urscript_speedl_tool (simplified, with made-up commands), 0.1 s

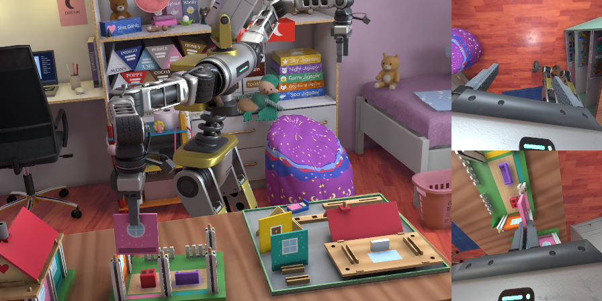R -239 576 1089, -6 100 0, 4 0 -100, 5. L 422 457 2093, 0 100 0, -37 0 -93, 110. Base. Camera 1608, -2 36 93, 100 6 0

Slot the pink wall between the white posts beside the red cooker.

right: speedl(in_tool([0.007, 0.003, 0.031, 0.02, -0.04, 0.04]), a=5)
right: rq_move(255)
left: speedl(in_tool([0.000, 0.000, 0.000, 0.00, 0.00, 0.00]), a=5)
left: rq_move(0)
set_base([0.000, 0.000, 0.00])
